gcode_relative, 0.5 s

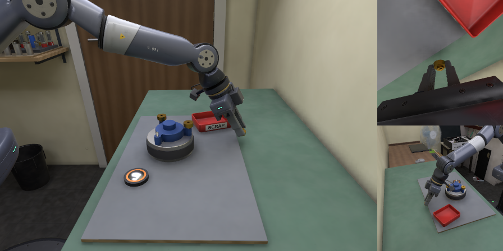R 800 -96 50, 46 -16 -87, 55 82 14, 24. Camera 496 -612 365, 25 85 -46, 95 -30 -3

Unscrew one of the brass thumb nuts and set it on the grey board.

G91 G1 X-72.6 Y-61.0 Z2.0 A21.9 B10.1 C-20.4 S20.6
